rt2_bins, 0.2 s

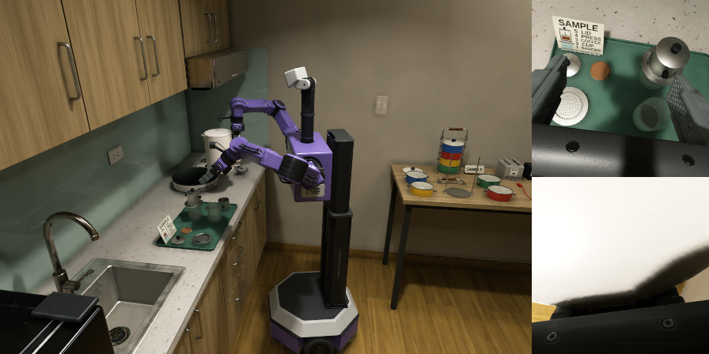R 411 -252 1103, 14 1 -99, 14 -99 1, 34. L 522 174 1092, 74 -14 -66, -23 -97 -5, 94. Base. Camera 325 1631 1705, -4 -92 -39, -100 5 -2

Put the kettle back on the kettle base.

0 140 93 125 128 128 121 190 128 128 128 128 128 128 0 128 128 128
